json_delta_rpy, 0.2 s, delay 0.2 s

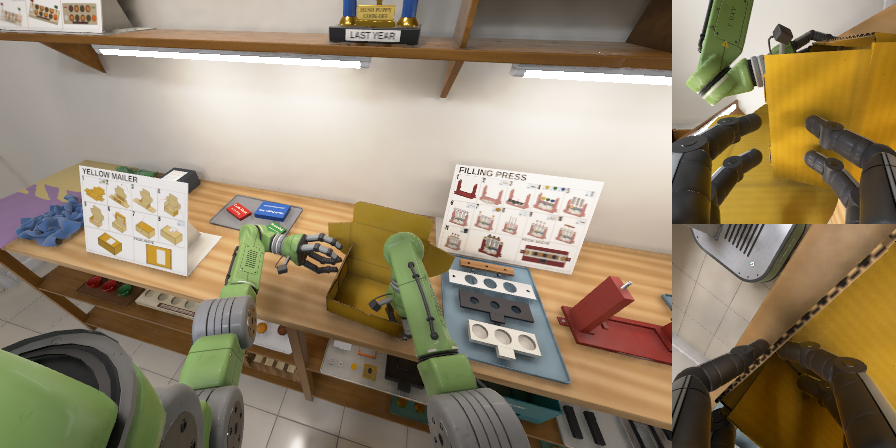R 469 -67 26, -16 -17 -97, 77 59 -24, 5, tips 19 -19 145, 18 1 142, -18 19 145, -18 -10 144. L 555 143 145, -3 -100 -2, 5 2 -100, 37, tips 19 25 146, 18 -28 147, -18 -28 147, -18 28 147. Base. Camera 114 23 677, 72 19 -66, 26 -97 0

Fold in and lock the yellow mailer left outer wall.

{"right": {"grip": 0.00, "index": {"index_x": 0.0, "index_y": 0.0, "index_z": 1.0}, "middle": {"middle_x": 0.0, "middle_y": -0.1, "middle_z": 1.0}}, "left": {"position": {"x": -0.8, "y": -2.1, "z": -5.4}, "rotation": {"roll": 9.6, "pitch": -0.5, "yaw": -0.2}, "grip": 0.32, "thumb": {"thumb_x": -1.0, "thumb_y": 2.3, "thumb_z": 0.3}}}
